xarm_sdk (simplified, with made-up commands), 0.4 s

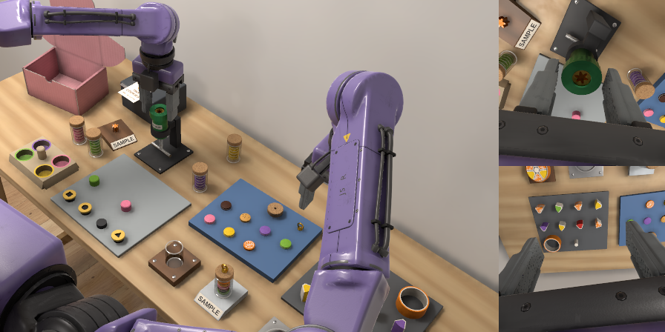R 440 -389 308, 0 0 -100, 0 100 0, 94. L 620 119 137, -1 0 -100, 20 -98 0, 51. Base. Camera -163 -599 983, 62 38 -69, 57 -82 7
right.set_servo_cartesian([440.2, -388.8, 307.7, 180.0, 0.0, 180.0])
right.set_gripper_position(850)
left.set_servo_cartesian([619.9, 118.6, 137.1, 179.8, 0.4, 11.4])
left.set_gripper_position(461)
base.move(0.0, 0.0, 0.0)

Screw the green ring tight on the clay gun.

right.set_servo_cartesian([440.0, -388.6, 307.8, 180.0, 0.0, 180.0])
left.set_servo_cartesian([619.9, 118.6, 137.5, 180.0, 0.1, 71.4])
